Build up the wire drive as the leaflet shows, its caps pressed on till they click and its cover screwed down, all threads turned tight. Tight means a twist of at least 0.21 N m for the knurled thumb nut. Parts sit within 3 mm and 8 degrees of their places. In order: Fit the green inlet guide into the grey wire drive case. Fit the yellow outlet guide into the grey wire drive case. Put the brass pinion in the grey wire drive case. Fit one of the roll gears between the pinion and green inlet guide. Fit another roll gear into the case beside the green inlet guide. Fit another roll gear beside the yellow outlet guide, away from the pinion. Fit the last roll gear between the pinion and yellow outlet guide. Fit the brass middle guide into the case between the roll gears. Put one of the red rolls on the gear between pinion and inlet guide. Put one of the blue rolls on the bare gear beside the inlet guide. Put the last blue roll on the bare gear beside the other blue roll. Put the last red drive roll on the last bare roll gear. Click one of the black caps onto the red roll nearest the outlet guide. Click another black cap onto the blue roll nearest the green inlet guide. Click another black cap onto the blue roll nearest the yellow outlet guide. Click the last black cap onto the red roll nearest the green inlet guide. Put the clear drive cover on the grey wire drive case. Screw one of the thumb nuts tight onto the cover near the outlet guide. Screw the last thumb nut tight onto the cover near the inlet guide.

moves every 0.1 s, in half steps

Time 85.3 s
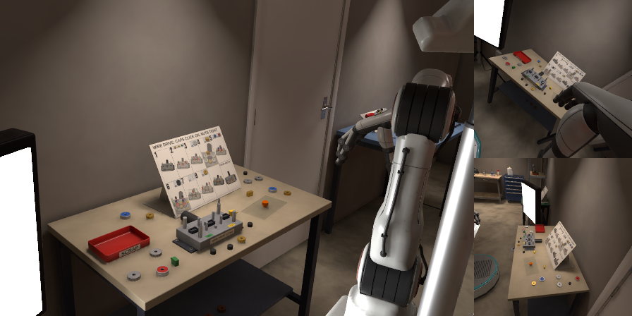C520 R604609549500600499420500560136t521485675i530648677m506649678r482650673l460647646e590541442

hold
Ri499500500m500497500
Ri497500500m500473498r500485502l500497502
Ri494500500m501438479r501441491l502469509
Ri493500499m502424446r502417458l509424494
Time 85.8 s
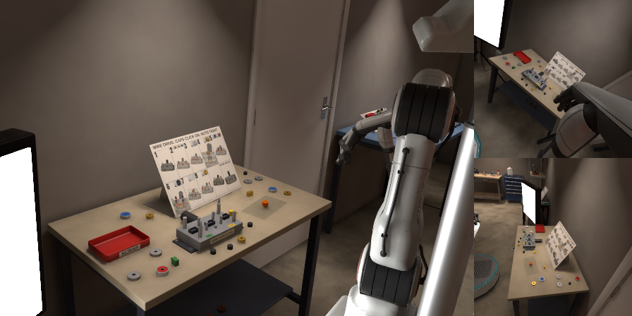C520 R604609549500600499420500560126t521485675i527648677m506616673r482625674l461637651e590541442

Rm503446440r503431425l510414454
Rm502478458r502469435l506447436
Rl501487452
Rm500498491r501500492l499502479
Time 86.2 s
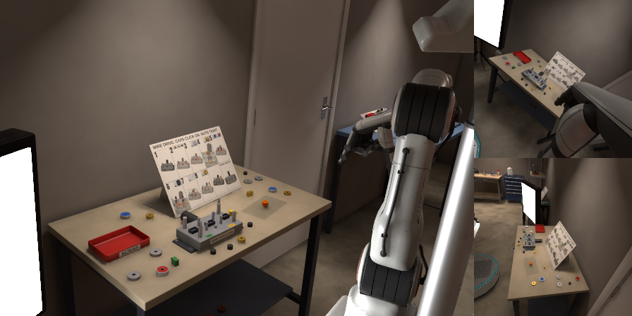C520 R604608549500600499420500560097t521484675i522643678m509562612r485557597l469554593e589541441

Rm500500493r501500497l501501493
Rm500500495l501500497 B501498500
Rl501500498 B505492500
B509483500
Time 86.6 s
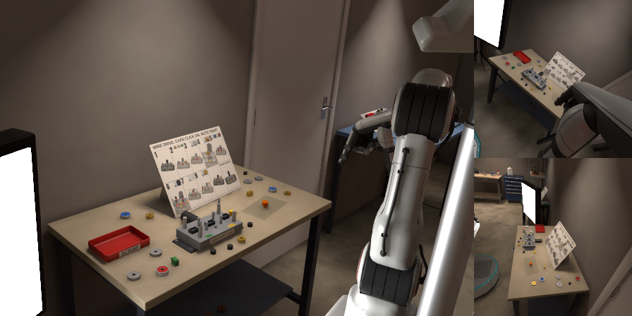C520 R604608550500600499420500560097t521484675i522643678m509562605r486557594l469555586e590541443

B514475500
B518467500
B522460500
R499500503 B525454501
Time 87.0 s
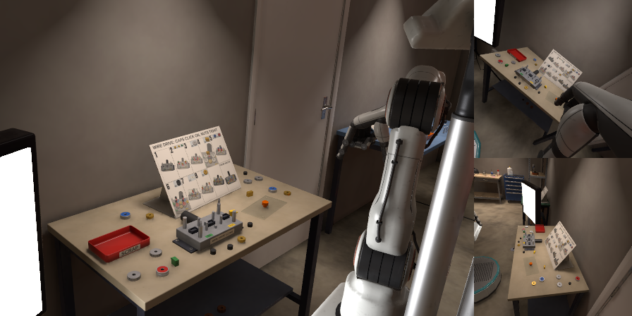C520 R607608566500600500420500560097t521484675i522643678m509562605r486557594l470555585e592541458

B528449501
B531445500
B533442500
B534440500
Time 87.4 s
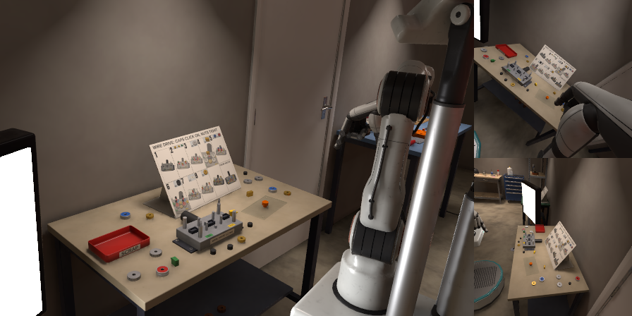C520 R610608593500600499420500560097t521484675i522643678m509562605r486557594l470555585e595541485

B533440500
B533440501
B533441501
B531444500
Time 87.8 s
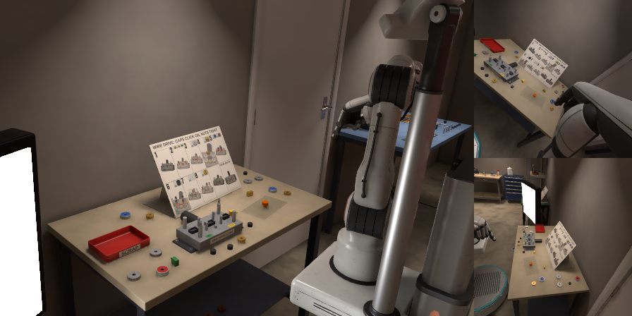C520 R614608623500600499420500560097t521484675i522643678m509562605r486557594l470555585e599541515

B528449500
B526452500
B522459500
B518467500
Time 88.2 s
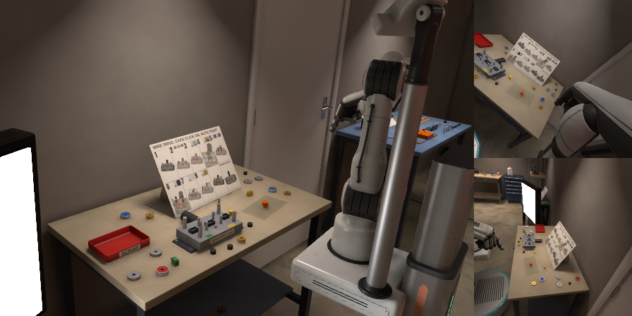C520 R617609646500600499420500560097t521484675i522643678m509562605r486557594l470555585e603541538

B515475501
B510483501
B505491500
hold
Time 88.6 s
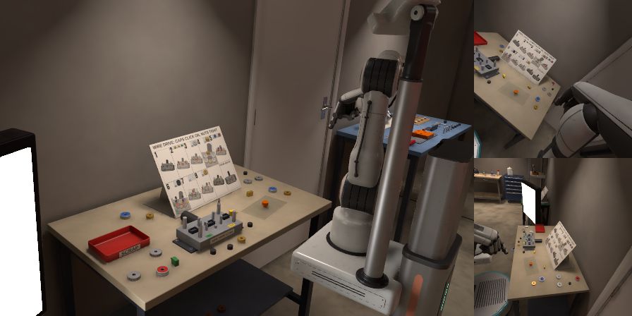C520 R618609656500600499420501560097t521484675i522643678m509562605r486557594l470555585e604541547

hold
hold
hold
hold
R499506498e500506500
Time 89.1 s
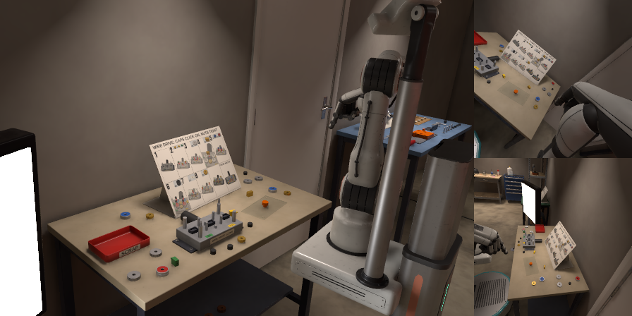C520 R618609655500600499420500560097t521484675i522643678m509562605r486557594l470555585e604541547

R499518498e500518500
R500530500e500532500
R500542500e500540500
R500552500e500542500
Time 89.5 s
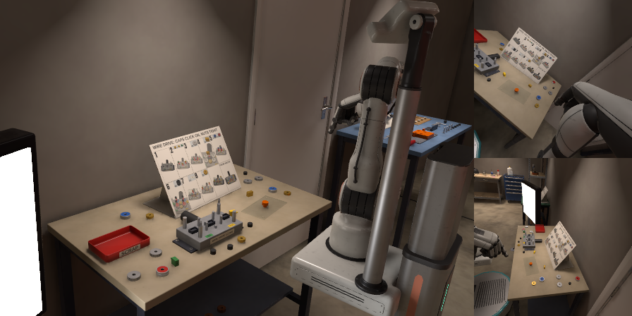C520 R618615655500600499420500560097t521484675i522643678m509562605r486557594l470555585e604547547

R497550499e500542500
R499544498e500542500
R499538498e500542500
R500538500e500542500
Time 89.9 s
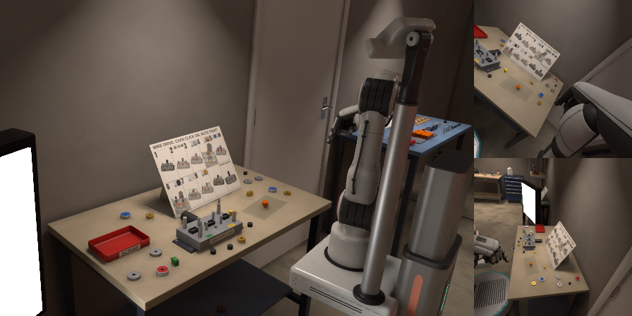C520 R618625655500600499420500560097t521484675i522643678m509562605r486557594l470555585e604556547

R500540500e500542500
R499542498e500542500
R499544498e500542500
R498540501e500540500
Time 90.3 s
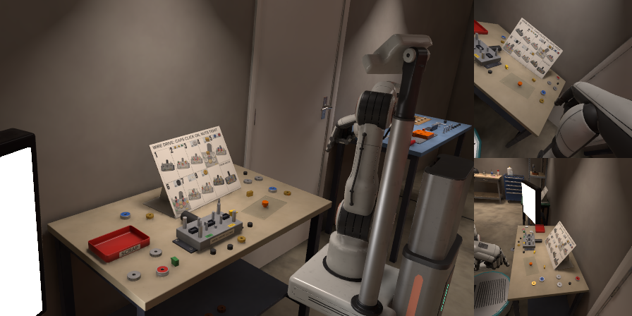C520 R618633655500600499420500560097t521484675i522643678m509562605r486557594l470555585e604566547

R500536500e500540500
R499540498e500542500
R499540498e500542500
R500534500e500542500
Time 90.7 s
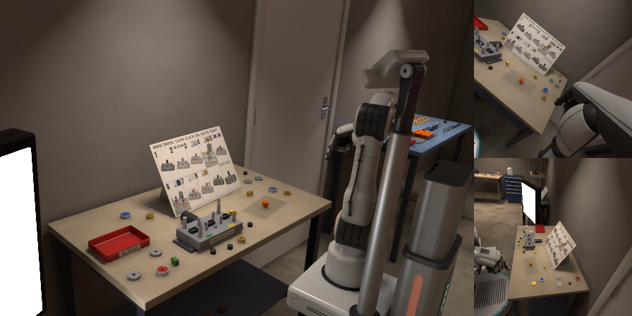C520 R618643655500600499420500560097t521484675i522643678m509562605r486557594l470555585e604575547

R500520500e500534500
hold
hold
hold
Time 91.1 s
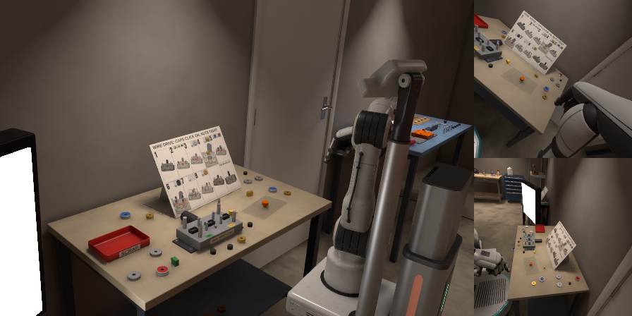C520 R618646655500600499420500560097t521484675i522643678m509562605r486557594l470555585e604579547

hold
hold
R473486486498494501500t500503501i500499500
R446472471497488502500t500508501i500493500
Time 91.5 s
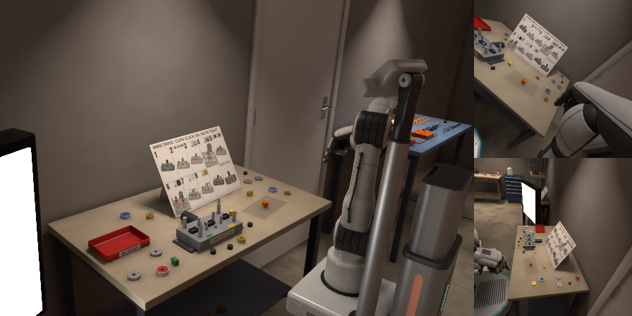C520 R614644653499600498418500557094t522486676i522640679m509562605r486557594l470555585e603579546

R423478459497482502500t500511501i500491499
R411492450495480503500t500512500i500492499
R403500445495478503500t500512500i500492499
R400498443493478504500t500513500i500488500
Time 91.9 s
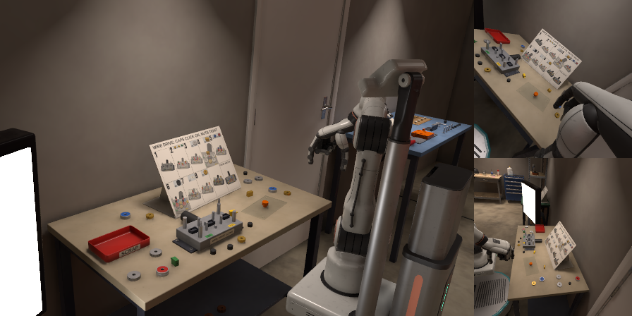C520 R595642642499600495410501544072t522502677i522628678m509562605r486557594l470555585e601580537

R402500443493480504500t500513500i500487500
R404500442494480506500t500512500i500487500
R404500442494480506500t500511500i500487500
R403498441491478505500t500511500i500488500
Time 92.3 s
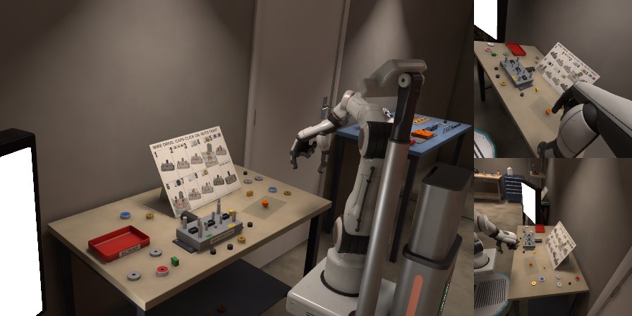C520 R574642630499600491405501530048t522517677i522611678m509562605r486557594l470555585e604582529

R405500440491478505500t500510500i500488500
R406500441494480506500t500510500i500489500
R404498438494480506500t500510500i500489500
R406498437493478504500t500510500i500489500
